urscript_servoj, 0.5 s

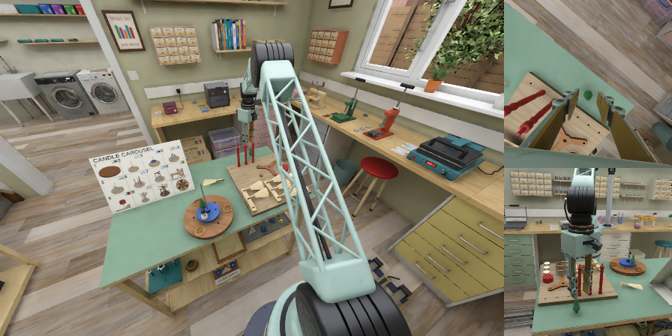R joints 14 58 62 1 61 -45, 1003 -241 128, -1 1 -100, 50 -86 -1, 49. Torso joints 180. Base. Camera 57 174 758, 69 -32 -65, -42 -91 0
servoj([0.2451, 1.0072, 1.0760, 0.0094, 1.0670, -0.7776])
rq_move(185)
set_torso([0.180])
set_base([0.000, 0.000, 0.0000])

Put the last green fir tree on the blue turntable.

servoj([0.2589, 0.9851, 1.1471, -0.0005, 1.0024, -0.7856])
set_base([0.000, 0.000, -0.0001])
